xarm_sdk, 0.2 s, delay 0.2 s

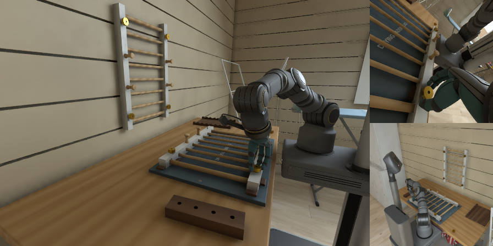R 250 412 61, 6 12 -99, -41 -90 -13, 34, tips 13 16 104, 20 63 105, 5 63 106. Base. Camera 207 930 309, 46 -85 -24, -88 -47 0
arm.set_servo_cartesian([250.4, 411.7, 61.0, -172.6, -0.1, -24.6])
arm.set_gripper_position(358)
arm.move_thumb(12.7, 16.0, 104.4)
arm.move_index(19.7, 62.7, 105.1)
arm.move_middle(5.3, 62.5, 105.6)
base.move(0.0, 0.0, 0.0)

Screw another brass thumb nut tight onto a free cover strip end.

arm.set_servo_cartesian([250.8, 411.8, 60.2, -172.7, -0.2, -25.7])
arm.set_gripper_position(207)
arm.move_thumb(12.7, 23.0, 104.4)
arm.move_index(19.7, 55.9, 105.1)
arm.move_middle(5.2, 52.6, 105.6)
base.move(0.0, -0.1, 0.0)
